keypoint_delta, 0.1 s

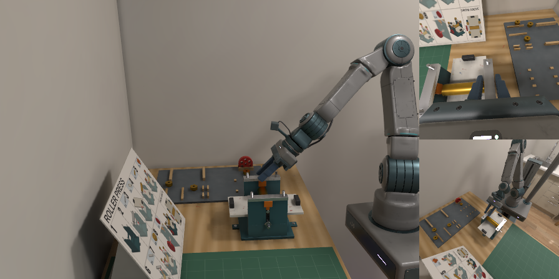R 141 605 1264, -70 71 -1, -1 0 100, 26. Base. Camera 753, -1 35 94, 100 4 0

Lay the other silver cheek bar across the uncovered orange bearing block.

R500500500500500491500500510 B500500500
